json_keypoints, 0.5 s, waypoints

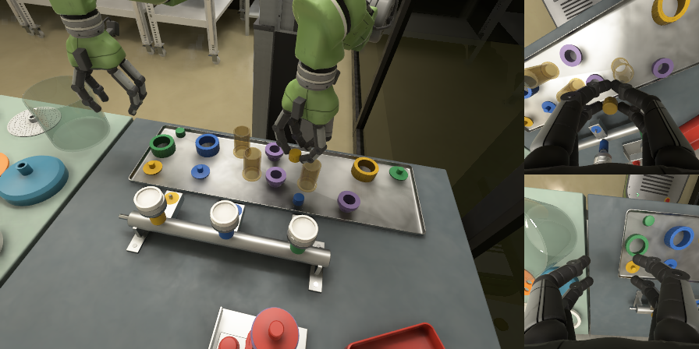R 441 -291 146, 0 0 -100, -19 98 0, 60, tips 18 -38 146, 18 38 146, -18 38 147, -18 -38 146. L 438 114 129, 0 1 -100, 37 93 1, 0, tips 19 5 147, 18 -7 147, -18 -20 146, -18 17 146. Base. Camera 852 132 518, -63 -14 -76, -27 96 4
{"right": {"points": [441.6, -291.3, 265.7, 448.9, -330.1, 145.6, 433.8, -251.8, 145.8], "thumb": [18.2, -37.7, 146.1], "index": [18.4, 38.0, 146.1], "middle": [-18.4, 37.7, 146.6], "ring": [-18.4, -37.5, 146.4]}, "left": {"points": [437.7, 112.8, 249.5, 441.3, 123.1, 129.5, 433.9, 104.5, 129.4], "thumb": [18.8, 5.0, 146.9], "index": [18.4, -7.4, 146.8], "middle": [-18.4, -20.3, 146.5], "ring": [-18.4, 16.7, 146.0]}, "base": [0.0, 0.0, 0.000]}

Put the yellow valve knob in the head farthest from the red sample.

{"right": {"points": [441.5, -291.9, 265.7, 448.8, -330.9, 145.5, 433.6, -251.8, 145.9], "thumb": [18.1, -37.9, 146.1], "index": [18.4, 38.4, 146.2], "middle": [-18.4, 37.9, 146.7], "ring": [-18.4, -38.6, 146.4]}, "left": {"points": [526.8, -48.9, 230.3, 528.6, -38.0, 110.4, 525.5, -58.5, 110.3], "thumb": [18.8, 3.2, 145.4], "index": [18.4, -1.6, 144.2], "middle": [-18.4, -16.3, 145.5], "ring": [-18.4, 12.8, 144.9]}, "base": [0.2, -0.2, 0.000]}
